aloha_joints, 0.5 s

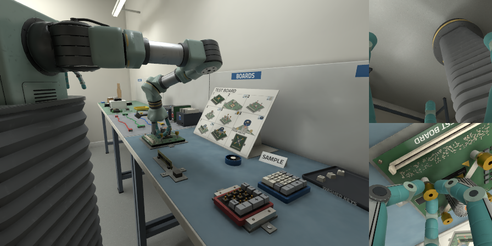R joints 94 66 -117 124 -143 78 -110, 441 -346 49, 29 -7 -96, 87 -41 29, 16, tips 0 -18 145, 13 7 146, -12 10 145. L joints 108 27 -87 106 -112 118 -50, 444 90 282, 0 0 -100, 0 -100 0, 142, tips 0 82 147, 71 -41 147, -71 -41 147. Torso joints 378. Base. Camera -410 -475 300, 97 1 -22, 1 -100 -1
[1.878, 0.476, -1.526, 1.850, -1.952, 2.057, -0.867, 1.00, 0.000, 0.082, 0.147, 0.071, -0.041, 0.147, -0.071, -0.041, 0.147, 1.641, 1.145, -2.043, 2.171, -2.494, 1.369, -1.919, 0.11, 0.000, -0.018, 0.145, 0.013, 0.007, 0.146, -0.012, 0.010, 0.145, 0.378, 0.000, 0.000, 0.000]

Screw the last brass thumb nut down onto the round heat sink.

[1.883, 0.477, -1.525, 1.846, -1.948, 2.061, -0.873, 1.00, 0.000, 0.082, 0.147, 0.071, -0.041, 0.147, -0.071, -0.041, 0.147, 1.441, 1.176, -1.779, 2.180, -2.551, 1.502, -0.627, 0.01, 0.000, -0.013, 0.143, 0.003, 0.002, 0.140, -0.005, 0.003, 0.141, 0.376, 0.000, 0.000, 0.000]
